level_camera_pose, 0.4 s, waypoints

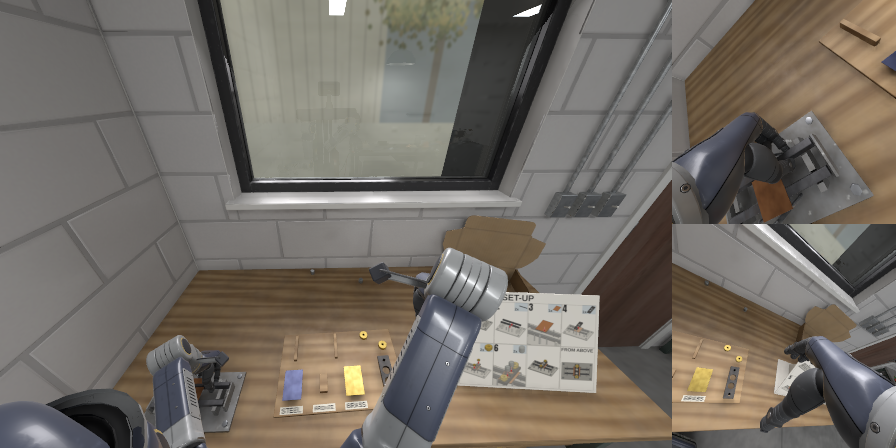R 175 404 308, 0 100 0, 31 0 95, 96, tips 15 -12 123, 21 106 124, 4 106 125, -13 107 122, -28 104 102. L -367 756 336, 1 95 -30, 3 -30 -95, 1, tips 16 -35 125, 16 -57 126, 7 -45 63, -10 -43 56, -22 -42 51. Base. Camera 803, 0 51 86, 100 0 0
R544601327500600500531500595096t500500500i500500500m500500500r500500500l500500500 L408689334501595470503470405001t500500500i500500500m500500500r500500500l500500500 B500500500

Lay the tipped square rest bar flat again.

L408689334500600494503494400000t503485495i502516494
